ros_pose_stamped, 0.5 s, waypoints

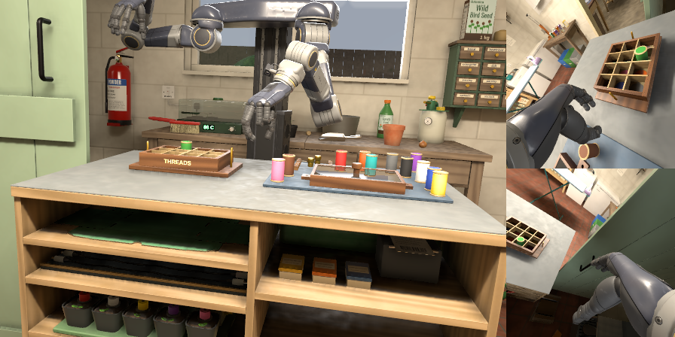R 405 -311 1279, 0 0 -100, 100 0 0, 96, tips 15 -12 123, 21 106 124, 4 106 125, -13 107 122, -28 104 102. L 575 209 1005, 0 -1 -100, -85 53 0, 39, tips 15 -20 124, 24 -74 125, 7 -74 125, -10 -40 66, -21 -39 59. Base. Camera 1576 576 1115, -92 -35 -18, -36 93 5
right_pose: {position: {x: 0.4046, y: -0.3107, z: 1.2795}, orientation: {x: -0.707, y: -0.707, z: 0.000, w: 0.001}}
right_gripper: {position: 0.0960}
right_thumb: {thumb_x: 0.0150, thumb_y: -0.0121, thumb_z: 0.1231}
right_index: {index_x: 0.0211, index_y: 0.1057, index_z: 0.1242}
right_middle: {middle_x: 0.0040, middle_y: 0.1063, middle_z: 0.1253}
right_ring: {ring_x: -0.0125, ring_y: 0.1067, ring_z: 0.1216}
right_little: {little_x: -0.0281, little_y: 0.1044, little_z: 0.1022}
left_pose: {position: {x: 0.5752, y: 0.2094, z: 1.0051}, orientation: {x: 0.486, y: -0.874, z: 0.003, w: 0.002}}
left_gripper: {position: 0.0395}
left_thumb: {thumb_x: 0.0152, thumb_y: -0.0197, thumb_z: 0.1245}
left_index: {index_x: 0.0242, index_y: -0.0741, index_z: 0.1254}
left_middle: {middle_x: 0.0066, middle_y: -0.0742, middle_z: 0.1255}
left_ring: {ring_x: -0.0095, ring_y: -0.0400, ring_z: 0.0658}
left_little: {little_x: -0.0215, little_y: -0.0394, little_z: 0.0593}
base: {forward: 0.0000, left: 0.0000, turn_left: 0.000}

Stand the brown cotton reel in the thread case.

right_pose: {position: {x: 0.4047, y: -0.3101, z: 1.2796}, orientation: {x: -0.707, y: -0.707, z: 0.001, w: 0.001}}
right_thumb: {thumb_x: 0.0149, thumb_y: -0.0120, thumb_z: 0.1231}
left_pose: {position: {x: 0.5785, y: 0.2917, z: 1.0003}, orientation: {x: 0.493, y: -0.870, z: 0.002, w: 0.002}}
left_gripper: {position: 0.0392}
left_thumb: {thumb_x: 0.0154, thumb_y: -0.0196, thumb_z: 0.1245}
left_index: {index_x: 0.0242, index_y: -0.0742, index_z: 0.1253}
left_middle: {middle_x: 0.0066, middle_y: -0.0743, middle_z: 0.1254}
left_ring: {ring_x: -0.0096, ring_y: -0.0400, ring_z: 0.0658}
left_little: {little_x: -0.0213, little_y: -0.0394, little_z: 0.0594}
base: {forward: 0.0002, left: 0.0002, turn_left: 0.000}
